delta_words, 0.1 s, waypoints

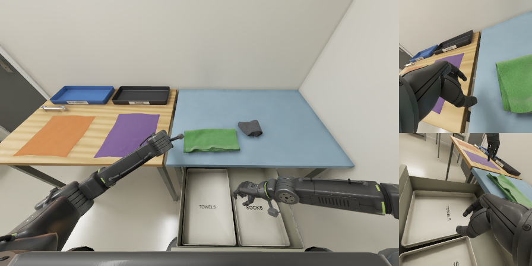R 169 638 164, -19 95 -25, -78 1 62, 15, tips 12 20 104, 13 59 105, 6 36 62, -8 34 55, -18 33 50. L -149 569 418, 18 96 21, 52 9 -85, 28, tips 13 -12 105, 13 -67 105, 5 -36 63, -8 -34 56, -18 -33 50. Base. Head 0 50. Camera 834, 0 77 64, 100 0 0

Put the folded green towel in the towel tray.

R up 20 away 80 tipaway 2 ccw 9 tipright 1 open 1t500500500i500500500m500500499r500500500l499500499 L right 25 down 5 away 15 tipnear 1 ccw 15 tipright 4 open 1t500501500i500500500m500500499r500500499l499500499 B500500500 E500499
